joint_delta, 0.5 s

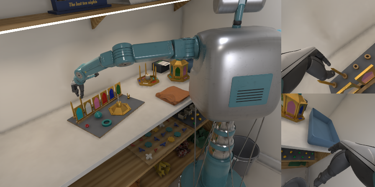R joints 10 25 -5 139 18 -102 23, 399 -253 142, 0 0 -100, 100 0 0, 96, tips 15 -12 123, 21 106 124, 4 106 125. L joints 76 107 -107 59 128 -24 -18, 204 834 137, 4 3 -100, -68 -74 -5, 10, tips 15 -29 124, 15 -64 126, 6 -44 74. Torso joints 348. Base. Camera -878 512 733, 87 -4 -50, -8 -100 -6

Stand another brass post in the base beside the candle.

L563476404474559527449500t500500500i500500499m500500500 B500500500
